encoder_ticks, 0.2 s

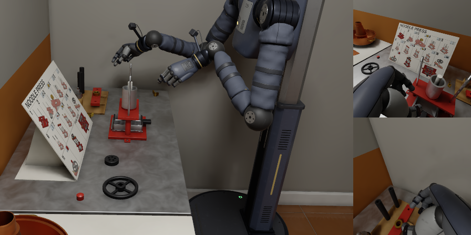R joints 16 24 -25 105 -18 -82 117, 600 -273 201, 66 16 -74, 24 -97 0, 20, tips 16 22 124, 16 70 125, 6 44 73, -10 40 65, -21 39 59. L joints 3 16 -56 135 -35 -94 107, 397 33 238, 48 -46 -74, -70 -71 -1, 18, tips 15 -24 124, 15 -70 125, 6 -43 74, -10 -40 66, -22 -39 59. Torso joints 783. Base. Camera 525 1421 738, -12 -90 -42, -99 9 9
2233,2316,1760,3241,1842,1119,3380,20,16,22,124,16,70,125,6,44,73,-10,40,65,-21,39,59,2084,2227,1413,3579,1648,983,3269,18,15,-24,124,15,-70,125,6,-43,74,-10,-40,66,-22,-39,59,783,0,0,2048

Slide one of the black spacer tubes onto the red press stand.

2289,2302,1775,3119,1842,1171,3398,27,15,18,124,15,76,125,6,44,75,-10,40,66,-21,39,60,2079,2230,1409,3585,1644,981,3270,18,15,-24,124,15,-70,125,6,-43,74,-10,-40,66,-21,-39,59,783,0,0,2048
